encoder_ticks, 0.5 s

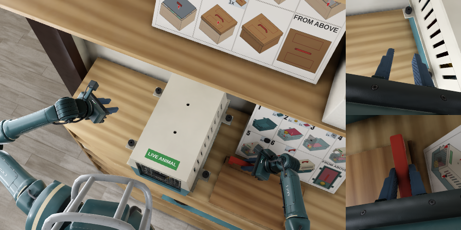R joints 77 56 -93 75 -58 67 -83, 514 -276 928, -1 57 -82, 100 1 0, 21. L joints 82 77 -64 128 -98 69 28, 452 255 1141, 59 -27 -76, -42 -91 0, 34. Torso joints 444. Base. Camera 54 -166 2248, 37 17 -91, 40 -91 0
2927,2682,994,2899,1389,2815,1108,21,2982,2926,1322,3506,931,2836,2363,34,444,0,0,2048

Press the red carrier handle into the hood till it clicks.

3096,2771,1005,3082,1350,2831,1419,9,2986,2926,1318,3505,933,2836,2362,34,443,0,0,2048
